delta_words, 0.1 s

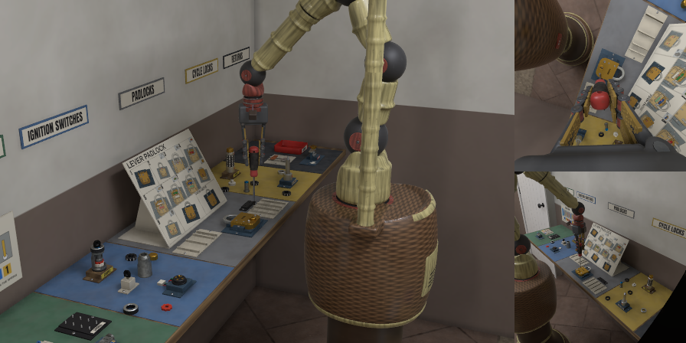R -14 650 1956, 1 100 0, -100 1 -3, 31. Base. Camera 892, 0 34 94, 100 0 0

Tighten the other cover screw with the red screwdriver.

R left 4 near 5 ccw 23 close 9 B500500500
